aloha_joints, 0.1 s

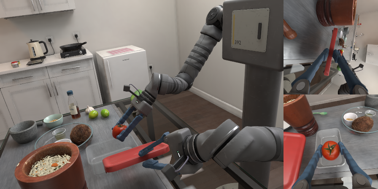R joints 34 5 -40 91 20 -89 -112, 697 -47 111, 77 0 -64, 0 -100 0, 54. L joints 32 27 -10 80 -126 84 -1, 679 203 155, 45 -75 -48, 5 -51 86, 15. Camera 831 674 546, -30 -88 -37, -92 37 -13
[0.565, 0.468, -0.175, 1.401, -2.192, 1.467, -0.024, 0.12, 0.598, 0.096, -0.695, 1.584, 0.344, -1.558, -1.963, 0.44]

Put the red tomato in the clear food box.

[0.564, 0.468, -0.174, 1.401, -2.190, 1.468, -0.025, 0.07, 0.663, 0.090, -0.728, 1.470, 0.344, -1.442, -2.003, 0.42]
